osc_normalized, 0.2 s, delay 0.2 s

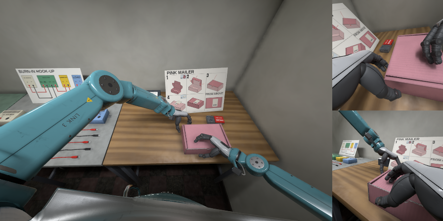R 356 -131 962, -1 73 -68, 91 29 30, 55, tips 16 12 125, 21 81 125, 4 84 126. L 486 -61 943, -34 -29 -89, -69 73 2, 67, tips 15 -5 124, 21 -86 125, 4 -88 125. Base. Head 6 48. Camera 108 9 1499, 66 7 -74, 11 -99 0

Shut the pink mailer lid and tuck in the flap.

[0.000, 0.000, 0.000, 0.000, 0.000, 0.000, -0.07, 0.000, 0.000, 0.000, 0.000, 0.000, 0.000, 0.001, -0.011, 0.001, 0.000, 0.000, 0.000, 0.000, 0.000, 0.000, -0.40, 0.000, 0.000, 0.000, 0.000, 0.000, 0.000, 0.000, 0.000, 0.000, 0.000, 0.000, 0.000, 0.000, 0.000]
